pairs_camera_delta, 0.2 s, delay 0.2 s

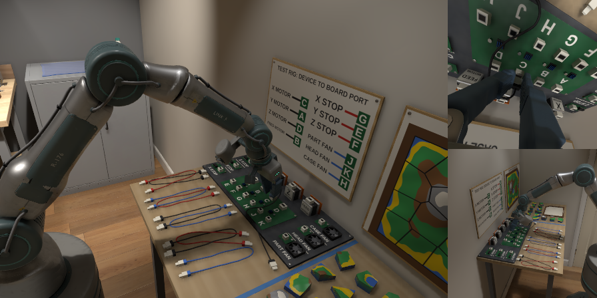R 146 130 955, 26 70 67, -59 -43 68, 15. Base. Camera 628, 5 -87 -49

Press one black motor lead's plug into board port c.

position x=-1 y=+6 z=+3 rotation rx=+0.0 ry=-0.1 rz=+0.0 grip=-15 | base forward=+0 left=+0 turn_left=+0.0
